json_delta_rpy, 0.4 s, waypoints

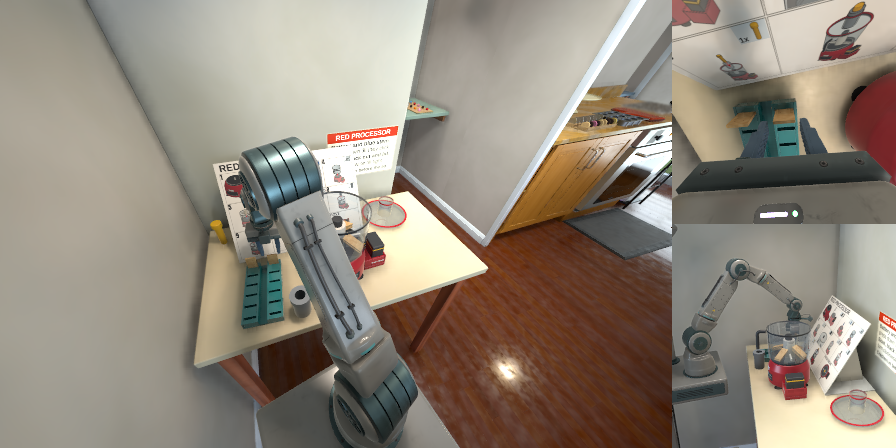R 572 59 98, 0 1 -100, -28 -96 -1, 44. Base. Camera -2 110 684, 66 -36 -66, -48 -88 0

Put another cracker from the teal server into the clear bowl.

{"arm": {"position": {"x": 0.9, "y": -1.0, "z": -21.4}, "rotation": {"roll": -0.7, "pitch": -0.3, "yaw": 0.5}}}
